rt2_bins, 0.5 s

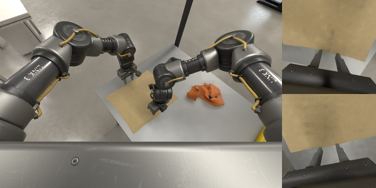R 388 -89 60, 0 0 -100, 64 -77 0, 43. L 593 80 62, 0 0 -100, -63 77 0, 43. Base. Head 0 61. Camera 116 0 741, 48 0 -87, 0 -100 0

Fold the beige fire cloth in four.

0 127 127 102 128 128 128 155 128 126 100 128 128 128 155 128 128 128 128 128
